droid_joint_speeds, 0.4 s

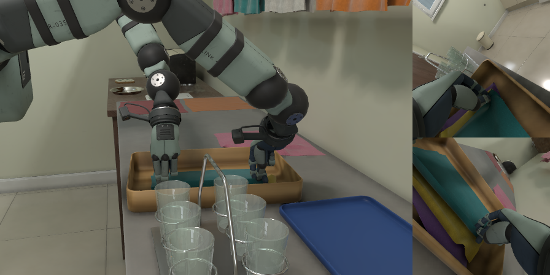R joints 112 24 9 69 -26 -45 -81, 569 -221 27, 0 0 -100, 16 99 0, 0, tips 14 48 99, 20 54 105, 4 31 99, -8 36 47. L joints 115 -15 45 90 -1 -15 -70, 372 -187 29, 0 0 -100, 17 99 0, 0, tips 13 -34 104, 15 -45 105, 5 -37 104, -8 -36 47. Torso joints 674. Base. Camera 245 -889 342, 29 91 -29, 95 -30 0

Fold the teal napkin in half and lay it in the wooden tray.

[0.01, 0.02, -0.01, 0.01, -0.01, -0.01, -0.01, 0.69, -0.009, -0.107, 0.036, 0.004, 0.044, 0.012, 0.006, 0.075, 0.020, 0.000, -0.004, 0.019, -0.02, -0.01, 0.00, -0.04, -0.01, -0.01, 0.00, 0.70, -0.011, 0.105, 0.040, 0.009, -0.065, 0.016, 0.007, -0.075, 0.026, 0.000, 0.005, 0.021, 0.000, 0.000, 0.000, 0.000]
